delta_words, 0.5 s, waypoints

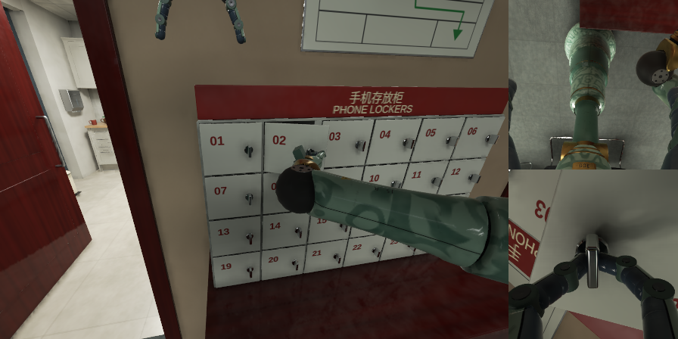R 122 121 400, 34 0 94, -84 45 30, 0, tips 0 -6 95, 0 5 95. L -66 -75 284, 0 100 0, 98 0 18, 83, tips 0 50 96, 0 -49 97. Camera 1395, 0 36 93, 100 0 0

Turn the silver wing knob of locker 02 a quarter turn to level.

R right 1 tipnear 19 tipright 54 close 1t500530472i500465455 L right 0 tipaway 0
